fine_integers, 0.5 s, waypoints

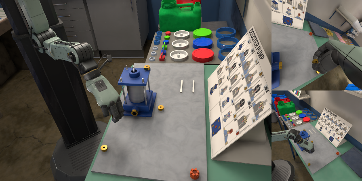R 544 116 941, 0 0 -100, 100 8 0, 16, tips 20 40 148, 31 75 150, 8 73 149, -13 51 68. Base. Camera 1186 -53 1548, -73 31 -61, 48 87 -13
54432,11597,94078,21270,23054,30,1564,2001,3950,14830,3120,7512,15010,765,7336,14948,-1331,5074,6783,0,0,0

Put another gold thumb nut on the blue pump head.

47914,16925,101728,21341,23102,-65,81,2000,6252,14030,2902,6276,14523,714,6229,14521,-1331,5174,6683,10,0,-3
